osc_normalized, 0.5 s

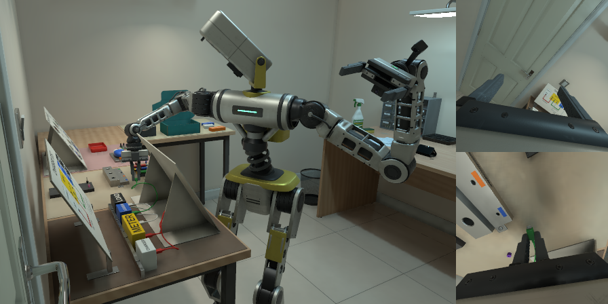R 150 -508 40, 18 18 -97, -74 68 -2, 12. L 339 405 514, 91 -41 -10, -34 -85 40, 110. Base. Camera 1191 522 581, -84 -46 -28, -49 87 2

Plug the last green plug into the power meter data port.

[0.477, 0.122, 0.386, 0.160, -0.242, 0.459, 1.00, 0.000, 0.000, 0.000, 0.000, 0.000, 0.000, -1.00, 0.000, 0.000, 0.000]
